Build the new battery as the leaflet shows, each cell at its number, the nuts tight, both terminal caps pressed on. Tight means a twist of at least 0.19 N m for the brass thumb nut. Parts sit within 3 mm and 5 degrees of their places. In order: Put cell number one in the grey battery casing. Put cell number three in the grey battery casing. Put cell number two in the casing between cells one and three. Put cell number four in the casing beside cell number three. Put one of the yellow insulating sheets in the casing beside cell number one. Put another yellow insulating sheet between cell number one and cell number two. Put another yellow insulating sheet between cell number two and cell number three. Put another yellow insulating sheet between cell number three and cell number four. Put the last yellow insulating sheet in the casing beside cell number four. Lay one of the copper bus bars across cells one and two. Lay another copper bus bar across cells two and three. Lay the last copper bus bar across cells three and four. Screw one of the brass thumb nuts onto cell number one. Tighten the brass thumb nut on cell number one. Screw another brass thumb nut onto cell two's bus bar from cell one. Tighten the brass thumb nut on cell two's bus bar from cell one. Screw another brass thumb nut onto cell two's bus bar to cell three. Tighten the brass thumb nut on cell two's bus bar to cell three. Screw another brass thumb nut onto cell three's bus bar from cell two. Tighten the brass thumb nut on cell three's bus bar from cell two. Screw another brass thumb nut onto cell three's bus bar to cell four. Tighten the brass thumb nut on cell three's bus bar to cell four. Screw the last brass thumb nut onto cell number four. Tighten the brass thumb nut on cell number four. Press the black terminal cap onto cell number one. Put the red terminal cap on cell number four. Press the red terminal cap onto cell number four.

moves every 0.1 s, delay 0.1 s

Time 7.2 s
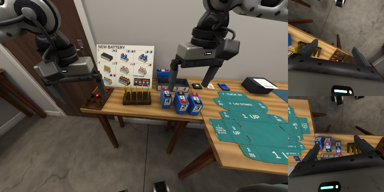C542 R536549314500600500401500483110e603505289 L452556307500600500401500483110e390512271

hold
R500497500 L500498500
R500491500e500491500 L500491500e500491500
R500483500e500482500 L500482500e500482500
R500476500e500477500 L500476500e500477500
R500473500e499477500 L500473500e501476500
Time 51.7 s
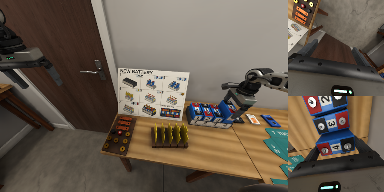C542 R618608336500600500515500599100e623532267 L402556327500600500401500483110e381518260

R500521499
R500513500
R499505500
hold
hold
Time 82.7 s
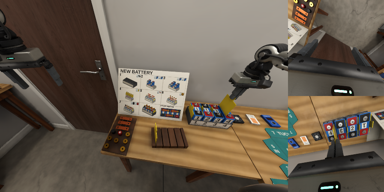C542 R612584337500600500401500514002e624529266 L402556327500600500401500483110e381518260

R500512499
R500515500
R500521500
R500527500
R500531500
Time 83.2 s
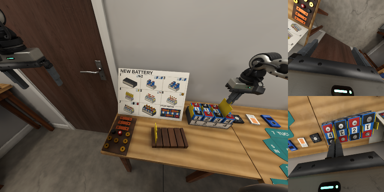C542 R612593337500600500401500515002e624530266 L402556327500600500401500483110e381518260

R500531500
R500529500
R500524500
R500516500
R500508500
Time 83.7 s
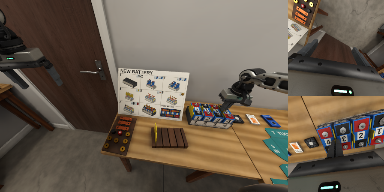C542 R612608337500600500401500515002e623532268 L402556327500600500401500483110e381518260

hold
hold
hold
R500500499500500500514
hold
R500500500
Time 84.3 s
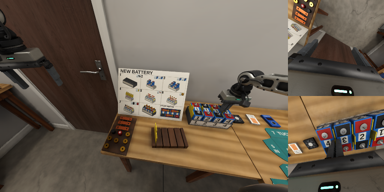C542 R612609337500600500401500515016e623532269 L402556327500600500401500483110e381518260

hold
hold
hold
R500492500
R498483499499501500500
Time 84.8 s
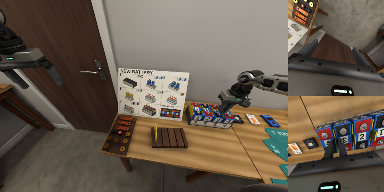C542 R612609337500600500401500515016e623532269 L402556327500600500401500483110e381518260

R490477497500508500500
R480475495500518500508
R466478490500531500500
R454482487500541500500
R449487485500546500500
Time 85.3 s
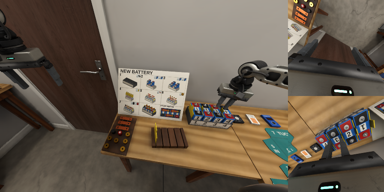C542 R601597334500600500411500546024e624531266 L402556327500600500401500483110e381518260

R448490485500547500500
R449493485499547500500e494494514 Le500501500
R449495485499547501500e492491517
R448496485500547501500e490494521
R448498484500547500500e487494524
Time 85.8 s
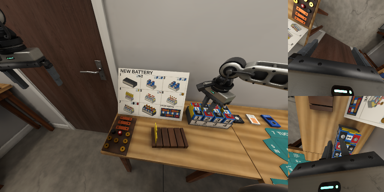C542 R573592326500600500477500597024e621528271 L402556327500600500401500483110e381518260

R448499484500547500500e485494527
R449500485500547500500e479495531
R448501485500547501500e475495533
R449502485500548501500e472496533
R449503485500548501500e466495534
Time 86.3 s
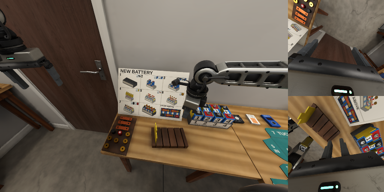C542 R545592318500600500558500581024e612526287 L402556327500600500401500483110e381518260

R449506485500547500500
R449508485500546500500
R452510486500544501500
R463513489500534501500
R477514493500523500500
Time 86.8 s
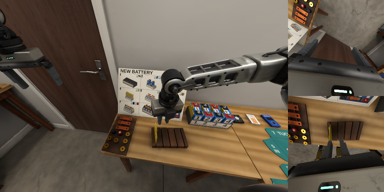C542 R519596310500600500599500513024e591525305 L402556327500600500401500483110e381518260

R489512497500512500500
R497508499
R500504500
hold
hold
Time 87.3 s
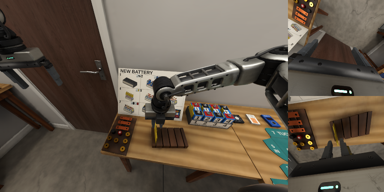C542 R515601309500600500600500497024e585528308 L402556327500600500401500483110e381518260

R500505501
R500510500
R500515500
R500517500
R500513500
R500507500
